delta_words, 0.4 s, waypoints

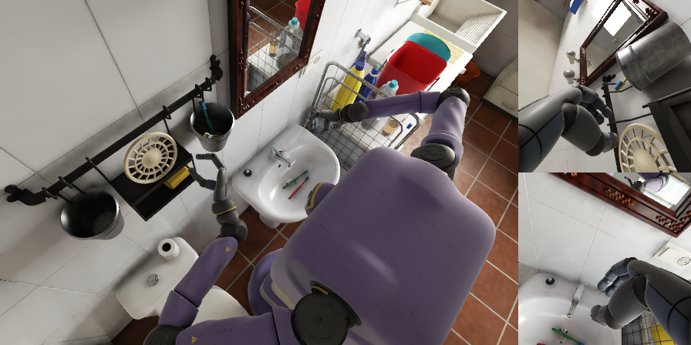R 310 951 700, -19 97 -18, -58 4 82, 26, tips 17 19 105, 26 61 106, 7 61 106. L -120 669 360, -87 -19 46, -50 43 -75, 26, tips 17 -19 106, 26 -61 106, 7 -61 106. Camera 2173, 6 89 45, 100 -7 0

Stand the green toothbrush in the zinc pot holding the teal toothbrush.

R right 7 down 29 near 1 tipnear 1 cw 1 tipleft 1 open 1t500499501i500500500m500500500 L left 8 down 12 near 21 tipaway 2 tipleft 1 open 1t500500500i500500500
